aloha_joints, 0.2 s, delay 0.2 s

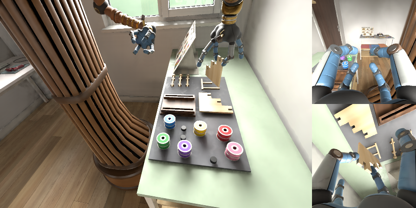R joints 13 73 -103 80 76 -75 -38, 669 72 222, -1 1 -100, -32 95 2, 46, tips 0 -32 178, 116 0 176, 0 33 178, -116 0 176. L joints -52 -53 33 120 123 -71 27, 243 109 307, -5 -100 0, -71 3 71, 55, tips 0 38 179, 37 0 179, 0 -37 179, -37 0 179. Torso joints 540. Base. Camera 470 -690 602, -17 73 -66, 99 13 -11
[-0.902, -0.926, 0.573, 2.092, 2.139, -1.241, 0.479, 0.28, 0.000, 0.038, 0.179, 0.037, 0.000, 0.179, 0.000, -0.037, 0.179, -0.037, 0.000, 0.179, 0.222, 1.283, -1.793, 1.402, 1.331, -1.303, -0.659, 0.23, 0.000, -0.032, 0.178, 0.116, 0.000, 0.176, 0.000, 0.033, 0.178, -0.116, 0.000, 0.176, 0.540, 0.000, 0.000, 0.000]

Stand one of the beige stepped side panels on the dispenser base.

[-0.902, -0.927, 0.573, 2.092, 2.139, -1.242, 0.479, 0.29, 0.000, 0.038, 0.179, 0.038, 0.000, 0.179, 0.000, -0.038, 0.179, -0.038, 0.000, 0.179, 0.299, 1.297, -1.840, 1.539, 1.342, -1.297, -0.962, 0.15, 0.000, -0.025, 0.175, 0.116, 0.000, 0.176, 0.000, 0.023, 0.174, -0.116, 0.000, 0.176, 0.540, 0.000, 0.000, 0.000]
